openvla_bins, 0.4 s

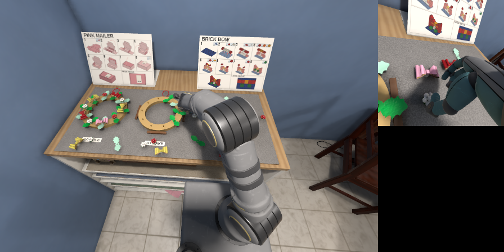R 34 -85 783, -18 37 91, 79 -50 36, 19, tips 14 17 90, 14 62 91, 5 36 62. Base. Camera 1502, 0 -58 -81

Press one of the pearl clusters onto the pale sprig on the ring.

126 131 131 116 153 154 61 128 128 128 128 128 128 128 128 128 128 128 128
